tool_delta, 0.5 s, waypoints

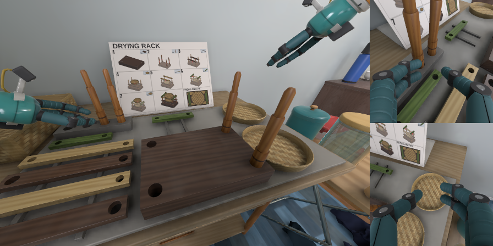R 280 46 418, -38 77 52, 81 0 59, 29, tips 0 -24 146, 12 23 147, -12 23 147. L -273 175 292, 52 57 64, 78 -1 -63, 33, tips 0 25 145, 12 -24 147, -12 -24 146. Base. Head -16 33. Camera 264, 0 55 84, 100 0 0

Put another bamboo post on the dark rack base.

R501499500500500500501t500500500i500500500m500500500 L500470518501500500501t500498500i500500500m500501500 B500500500 E501499
